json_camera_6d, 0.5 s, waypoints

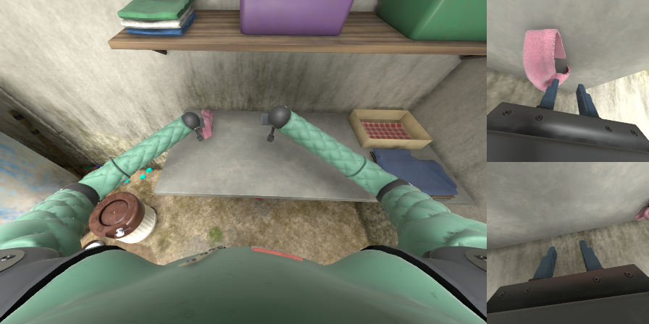R 137 -206 818, 1 -18 98, -100 0 1, 45. L -281 -213 966, -16 -11 98, -97 20 -14, 35. Base. Head 0 55. Camera 1570, 0 -57 -82
{"right": {"position": [0.137, -0.206, 0.818], "rotation": [0.000, 0.984, 0.180, -1.000, -0.001, 0.006], "gripper": 0.045}, "left": {"position": [-0.281, -0.213, 0.966], "rotation": [0.185, 0.972, 0.144, -0.969, 0.204, -0.135], "gripper": 0.035}, "base": [0.000, 0.000, 0.000], "head": [0.000, 0.960]}

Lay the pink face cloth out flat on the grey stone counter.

{"right": {"position": [0.137, -0.206, 0.818], "rotation": [-0.001, 0.984, 0.179, -1.000, -0.002, 0.005], "gripper": 0.045}, "left": {"position": [-0.285, -0.210, 0.969], "rotation": [-0.128, 0.980, 0.152, -0.966, -0.088, -0.245], "gripper": 0.035}, "base": [0.000, 0.000, 0.000], "head": [0.003, 0.959]}
